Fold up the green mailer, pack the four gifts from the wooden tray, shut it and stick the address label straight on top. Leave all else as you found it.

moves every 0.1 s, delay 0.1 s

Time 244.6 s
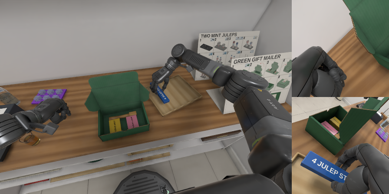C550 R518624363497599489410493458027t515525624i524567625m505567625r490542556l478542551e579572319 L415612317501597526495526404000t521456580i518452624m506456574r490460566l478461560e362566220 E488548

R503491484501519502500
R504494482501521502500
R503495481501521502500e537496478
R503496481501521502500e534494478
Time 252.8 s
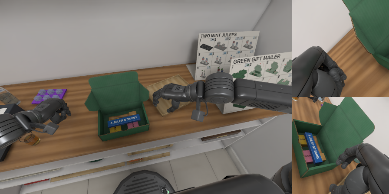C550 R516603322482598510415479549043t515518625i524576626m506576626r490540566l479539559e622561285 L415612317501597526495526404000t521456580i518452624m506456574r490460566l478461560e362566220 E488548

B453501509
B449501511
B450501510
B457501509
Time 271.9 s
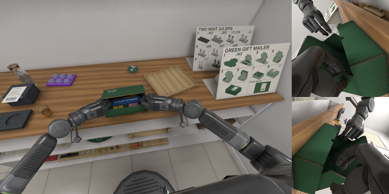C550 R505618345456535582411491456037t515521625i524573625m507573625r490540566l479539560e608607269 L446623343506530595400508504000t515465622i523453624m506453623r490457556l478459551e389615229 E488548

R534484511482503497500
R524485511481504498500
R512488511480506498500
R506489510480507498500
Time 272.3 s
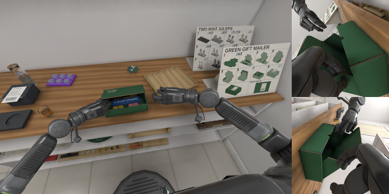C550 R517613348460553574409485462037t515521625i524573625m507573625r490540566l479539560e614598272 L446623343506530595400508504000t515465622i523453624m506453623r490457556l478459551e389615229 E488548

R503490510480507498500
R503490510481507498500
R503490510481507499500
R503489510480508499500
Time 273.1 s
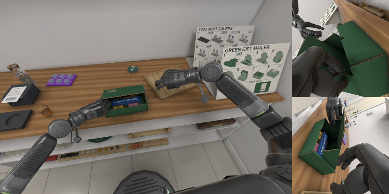C550 R521607355474587542403476491037t515521625i524573625m506573625r490540566l479539560e608592288 L446623343506530595400508504000t515465622i523453624m506453623r490457556l478459551e389615229 E488548

R489492527480501496500
R483492532480499496500
R479492536480497496500
R479493536482497496500
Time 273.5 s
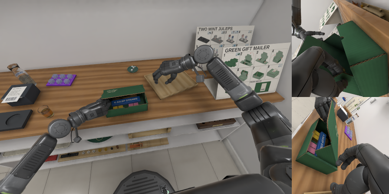C550 R517605365480597515402479500037t515521625i524573625m506573625r490540566l479539560e591588306 L446623343506530595400508504000t516465622i522453624m506453623r490457556l478459551e389615229 E488548

R485494524488497497500
hold
hold
R501499499
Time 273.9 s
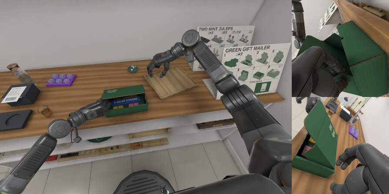C550 R512603372483598499402483499037t515521625i524573625m506573625r490540566l479539560e582584313 L447623343506530595400508504000t516465622i522453624m506452623r490457556l478459551e389615228 E488548

hold
Rt505502500i500504501m500501501
Rt529516497i501521500m500514503r500499505l500500501
Rt548536485i502546491m500539502r498509535l500499513
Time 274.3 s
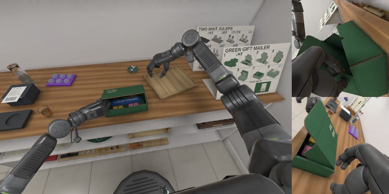C550 R512603372483598500402483499037t516521625i524574625m507573625r490540566l479539560e581584313 L446623343506530595400508504000t516465622i522453624m506453623r490457556l478459551e389615229 E488548

Rt545554469i502553479m499557491r494552553l493522540
Rt518561457i502544474m498557478r493595529l481565536
Rt492548463i501523482m498534481r495586498l481577511
Rt485526481i500510490m499515489r499546482l488557485
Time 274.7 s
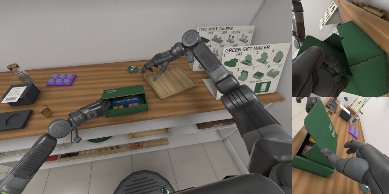C550 R512603372483598500402483499041t573577594i526633607m506633618r484593621l471564602e582584313 L446623343506530595400508504000t516465622i522453624m506453623r490457556l478459551e389615229 E488548

Rt491507497i498500501m499503498r500512491l497522486
Rt499493507i493478518m499479513r500494504l499505496
Rt494479512i491445530m499432515r502452516l502480512
Rt483466510i493420521m501405481r505413494l511438511
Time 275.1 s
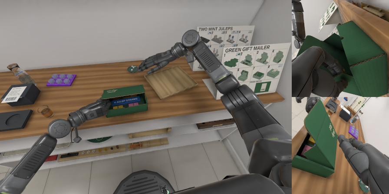C550 R512603372483598500402483499018t558597581i522628612m504632618r483631609l459619590e582584313 L446623343506530595400508504000t516465622i522453624m506453623r490457556l478459551e389615229 E488548

Rt471457500i498432506m503427454r506420460l517424479
Rt473465493m502469460r506458448l513447461
Ri501486497r502490468l509483464
Rt491490496m500498493 Lt507470486i495519489
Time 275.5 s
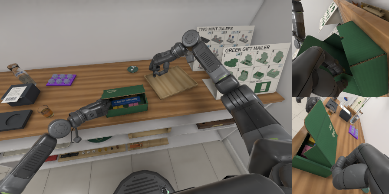C550 R512603372483598500402483499000t531555585i517552626m506544582r490541577l475540576e582584313 L446623343506530595400508504000t516465622i522453624m506453623r490457556l478459551e389615229 E488548

Ri500498499m500500495l501501494
R489501499499500499500t497499499i500498499m500500496
R469505497498499499500t499499499
R451508495498498499500t499500499i499502501
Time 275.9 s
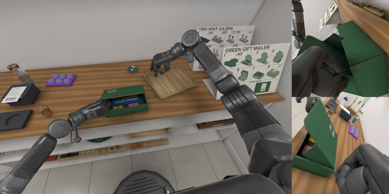C550 R511603372483599500401483499000t522544581i518547624m506543575r490540566l477539560e581584314 L446623343506530595400508504000t516465623i522454624m506453622r490457556l478459551e389615229 E488548

R444509494498498499500i500502501
R444509495498498498500
R445509495498498498500i500501500
R449510495498498499500
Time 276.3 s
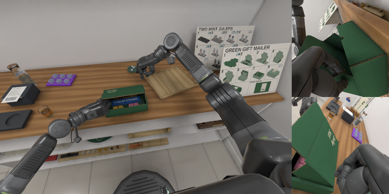C550 R489608370485599496401485497000t521544580i518548625m506543575r490540566l478539560e563584319 L446623343506530595400508504000t516465623i523454624m506453622r490457556l478459551e389615229 E488548

R457512495498499499500
R468514496i500499500
R480517497500501500500i500498500
R491520499500502500500i500499500
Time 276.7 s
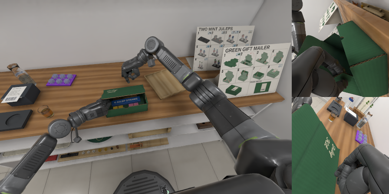C550 R474612369487599493401486496000t521544580i517548624m506543575r490540566l478539560e553584319 L446623343506530595400508504000t516465622i523454624m506453622r490457556l478459551e389615229 E488548

R497522499500502500500i500501500
R500517500500502500500
R501510499
hold
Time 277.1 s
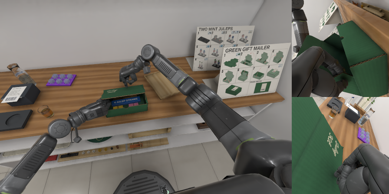C550 R472620368487599493401487498000t521544580i518546624m506543574r490540566l478539560e551588318 L446623343506530595400508504000t516465623i523454624m506453622r490457556l478459551e389615229 E488548

hold
Lt503484495i497510495m499507496
Lt500501500i500501500m500501500
Ri499503501 Li501499500m500499500
Lt501501500i501499500m500499500
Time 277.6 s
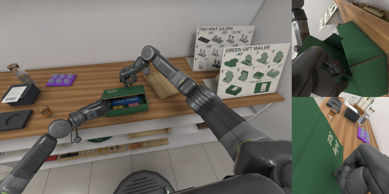C550 R472620369486599493401486499000t521544580i518546624m506543574r490540566l478539560e551588318 L446623343506531595400508504000t515467623i522452625m506452623r490457556l478459551e389615229 E488548

Lt501501500i500498500m500498500
Ri499504501 Lt501502500i500498500m500498500
Lt500509501i501486500m501486501r500502504l500501503
Ri499504501 Lt499513501i500482501m501481501r500501503
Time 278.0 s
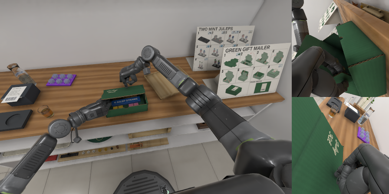C550 R472620369486599493401486499000t521544580i517546624m506543574r490540566l478539560e551588318 L446624343506531595400508504005t516469623i523449624m506448623r490457556l478459551e389615229 E488548

Lt499512501i500481501m500482502r500502507l501502506
Ri499505502 Lt500506501m500490501r500501505
Lt500500501i500494500r500500504l500500503
Lt500498500r500500502l500500502
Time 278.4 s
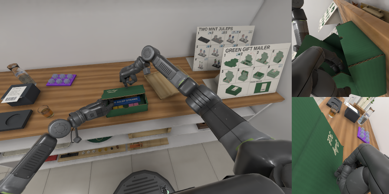C550 R472620369486599493401486499000t521544580i517548624m506543574r490540566l478539560e551588318 L446624343506531595400508504038t515481624i523429626m506428625r490459563l479461557e389615229 E488548

Lm500499500r500500502
Ri499504501
Lr500501501l501500501
Ri499504501
Ri500501500 Lr500500501
hold
Ri500499500
hold
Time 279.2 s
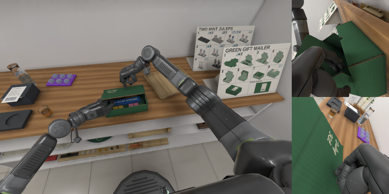C550 R472620369486599493401486499000t521544580i517551625m506543574r490540566l478539560e551588318 L446624343506531595400508504037t515479624i523427625m506427625r490460566l479461559e389615229 E488548

hold
hold
Ri500499500 L502498498
hold
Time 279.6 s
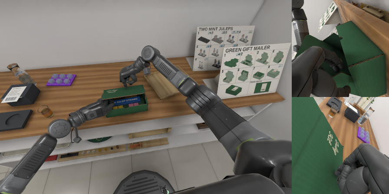C550 R472620369486599493401486499000t521544580i517550625m506543574r490540566l478539560e551588317 L446624343506531595400508504037t515479624i523427625m506427625r490460566l479461560e389615229 E488548

Ri500499499
Ri500499500
hold
hold
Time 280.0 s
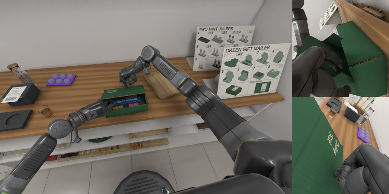C550 R472620369486599493401486499000t521544580i517548625m506543574r490540566l478539560e552588318 L447623343506531595400508504037t515479624i523427625m506427625r490460566l479461560e390615228 E488548

L500494487
Ri500499500 L497489474
L492486466498499500500
L487485469496499499500
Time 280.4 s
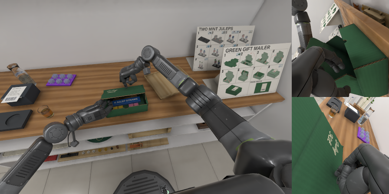C550 R472620368486599493401486499000t521544580i517548625m506543574r490540566l478539560e551588317 L446621336506531595400508504038t515479624i523427625m506427625r490460566l479461560e387613225 E488548

L474483476491499498500
L465483484487499496500
L466484489485497494500
R501501499 L475487491485494492500
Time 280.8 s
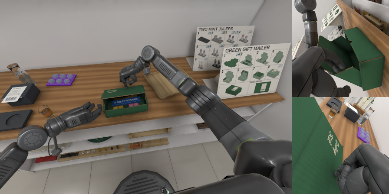C550 R472620369486599493401486499000t521544580i517547624m506543574r490540566l478539560e551588318 L435616328506543590401512501038t515479624i523427625m506427625r490460566l479461560e378603217 E488548

R502505499501503500500 L487491492486491491500
R502510498503506500500 L496494493486489490500
R503514498503507499500e513510495 L501495493487488489500
R503516498503507499500i500502501e512510495 L501495494487488489500
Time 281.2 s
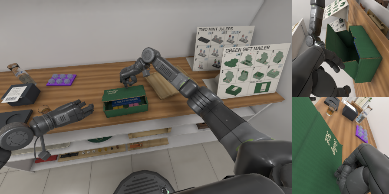C550 R472622369486599497401486504000t521544580i517546624m506543574r490540566l478539560e554590317 L430613324502561579405525483038t515479624i523427625m506427625r490460566l479461560e373595215 E488548

R502517499503507499500e511510494 L501495494487488489500
R502517499503507499500i499502501 L500495495487488489500
R502513500503505500500i499503501 L501496494487488489500
L500495494487488489500
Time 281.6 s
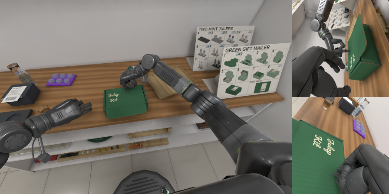C550 R471626368486599501402486511000t521544580i518545624m506543574r490540566l478539560e557593316 L429612322500572569412533465038t515479624i523427625m506427625r490460566l479461560e373596214 E488548

L501495494488488489500
Ri499506502 L500496495488488489500
L500496496487487489500
Ri499507502 L500497497488487489500
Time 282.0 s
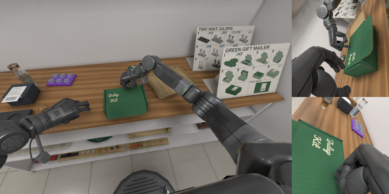C550 R471626368485599502402485512000t521544580i518545624m506543574r490540566l478539560e558593315 L429611319502583556425538446038t515479624i523427625m506427625r490460566l479461560e375599214 E488548

Ri498507502 L502497497489487489500
L503498498491486489500
L505498500493485490500
L506499501495484490500
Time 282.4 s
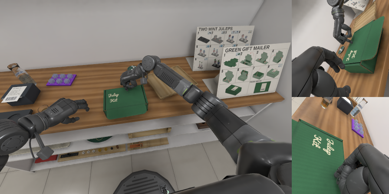C550 R471626368485599502402485512000t521544580i518545624m506543574r490540566l478539560e558594315 L430610317506590544445540426038t515479624i523427625m506427625r490460566l479461560e380605215 E488548

L507499502496483491500
Ri498508502 L507499503496482491500
L508499503496482490500e530527509
L507499503497483491500
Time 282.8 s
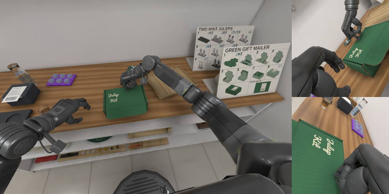C550 R471626368485599502402485512000t521544580i518545624m506543574r490540566l478539560e558594315 L432610317507591541466541415038t515479624i523427625m506427625r490460566l479461560e386612217 E488548

Ri498509503 L505500502498489494500
L502500501499495498500
hold
Ri498510503 L500500501
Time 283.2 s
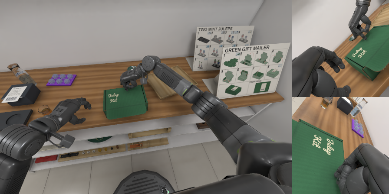C550 R471626368485599502402485512000t521544580i517546624m506543574r490540566l478539560e557594315 L434610318509591540481541411038t515479624i523427625m506427625r490460566l479461560e394619219 E488548

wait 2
Ri498510503
L500501503
hold
L500501503
Ri498510503
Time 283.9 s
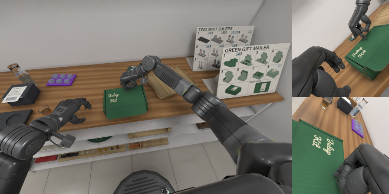C550 R471626368485599502402485512000t521544580i517547624m506543574r490540566l478539560e558594315 L434611318508591540481541411038t515479624i523427625m506427625r490460566l479461560e394619220 E488548

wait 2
Ri498511503 Lt502499500i501498500
Lt523488499i501485500m500491502r500501503
Lt546468489i502463495m500474503r499496527l500500512
Lt548449472i502445481m499440491r495459552l494486536
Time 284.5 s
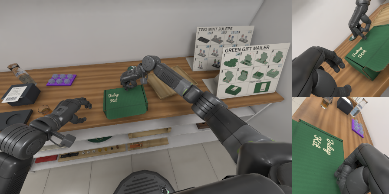C550 R471626368485599502402485512000t521544580i517547624m506543574r490540566l478539560e558594315 L434611318508591540481541411038t522476625i524422626m506425626r490460567l479461560e394619220 E488548

Ri498511503 Lt525439458i502451474m498439481r493407533l484447541
Lt494446459i501474483m498460481r494404500l481424515
Ri498512503 Lt489470476i500490492m499484489r498446482l487436488
Lt492489492i499498498m499495496l496470484
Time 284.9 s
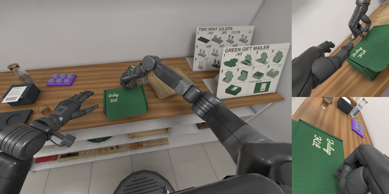C550 R471626368485599502402485512000t521544580i517547624m506543574r490540566l478539560e558594315 L434611318508591540481541411035t569409583i527363603m505357612r483374614l464410605e394619220 E488548

Lt498505505i494515513m499514509r500504503l499491492
Lt494519513i491546526m499557517r502539517l501512508
Lt484532513i492576523m501593490r505583502l509554514
Lt472541503i496568509m502580456r507586465l516576488
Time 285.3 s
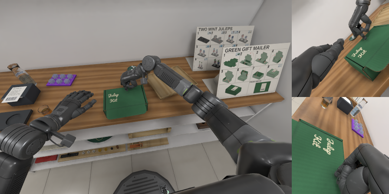C550 R472626369485599502402485512000t521544580i517548624m506543574r490540566l478539560e558594315 L434611318508591540481541411013t558406582i520379617m504377622r483374612l460383591e394619220 E488548

Lt471537494m502540453r505551447l514559462
Li501512498m501509475r502514463l512523461
Lt490511497i500504499
Lt496503498i501504499m500500497l501500494
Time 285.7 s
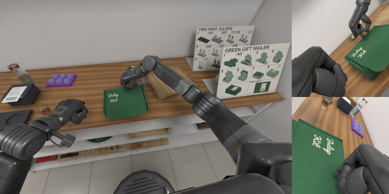C550 R472626369485599502402485512000t521544580i517548624m506543574r490540566l478539560e558594315 L434611318508591540481541411000t525453583i517447626m506457577r490460568l478461563e394619220 E488548

L508501503500499500500t499502499r500500499
L528504507500497500500t498502499i500503499
Ri497511503 L548506512500494500500t499501499
L559506514500492500500t498501499
